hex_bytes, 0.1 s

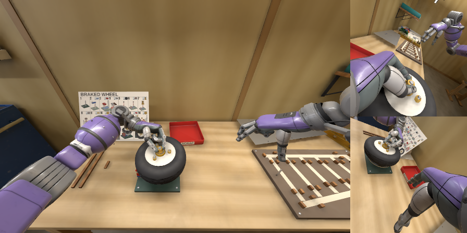R 266 288 251, 0 100 0, -71 0 71, 96, tips 15 -12 123, 23 106 124, 6 106 125, -10 40 66. L -60 357 308, 41 46 -79, -89 1 -46, 6, tips 17 -31 125, 16 -59 125, 7 -45 63, -10 -43 55. Base. Head 0 34. Camera 1358, 0 57 82, 100 0 0

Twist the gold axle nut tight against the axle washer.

800800800800800800000800800800800800800800800800800800800800800800800800800EDB8008008007FF7E4801800800800800800800800800800800800
